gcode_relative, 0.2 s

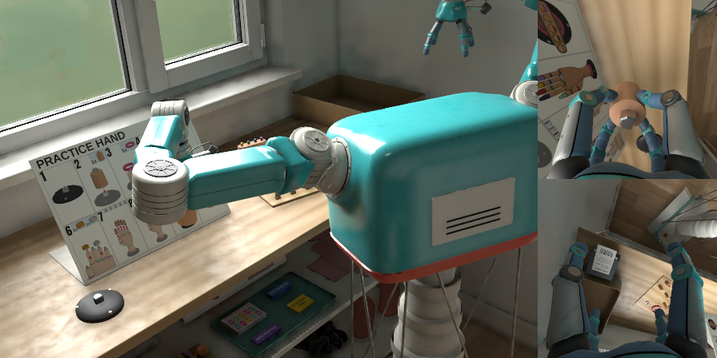R 438 -323 328, 0 0 -100, 0 100 0, 126, tips 0 -73 123, 72 0 123, 0 72 123, -72 0 123. L 270 492 129, 1 -1 -100, -57 -82 1, 38, tips 0 26 122, 26 0 122, 0 -25 122, -26 0 122. Base. Camera -936 692 797, 84 -28 -46, -35 -93 -7

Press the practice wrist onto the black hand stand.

T2 G91 G1 X-22.5 Y40.9 Z-0.9 A-0.1 B0.0 C5.3 S23.0
